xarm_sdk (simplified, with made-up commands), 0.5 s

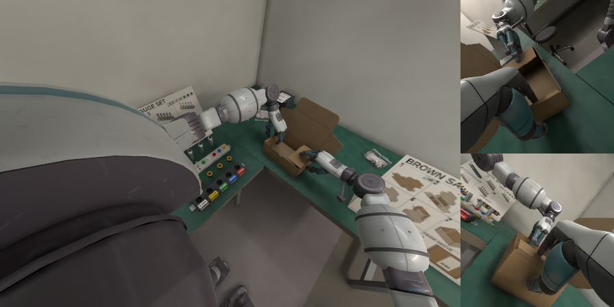R 679 132 880, 15 61 -77, 5 78 63, 35, tips 22 22 153, 21 99 155, 8 54 93. L 696 349 860, 1 3 -100, 4 100 3, 29, tips 21 -24 153, 22 -92 155, 8 -54 92. Base. Camera 109 55 1514, 40 46 -79, 75 -66 0
right.set_servo_cartesian([678.7, 131.8, 880.0, 141.1, 4.9, 172.6])
right.set_gripper_position(247)
right.move_thumb(21.5, 21.6, 153.2)
right.move_index(21.1, 98.9, 154.7)
right.move_middle(8.3, 54.3, 93.1)
left.set_servo_cartesian([695.8, 348.8, 859.5, 178.4, 0.6, 177.6])
left.set_gripper_position(208)
left.move_thumb(21.2, -23.6, 153.3)
left.move_index(21.9, -92.3, 154.6)
left.move_middle(8.4, -53.8, 92.3)
base.move(0.0, 0.0, 0.0)

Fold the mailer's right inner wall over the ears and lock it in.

right.set_servo_cartesian([682.0, 132.7, 868.4, 155.7, 0.1, 176.3])
right.set_gripper_position(206)
right.move_thumb(21.5, 27.0, 153.2)
right.move_index(21.1, 98.4, 154.8)
right.move_middle(9.0, 54.3, 92.7)
left.set_servo_cartesian([694.1, 351.3, 847.1, 178.0, -0.4, 177.6])
left.set_gripper_position(209)
left.move_thumb(21.3, -23.7, 153.3)
left.move_index(21.7, -92.2, 154.6)
left.move_middle(7.9, -55.1, 98.9)
base.move(-0.1, -0.1, 0.0)
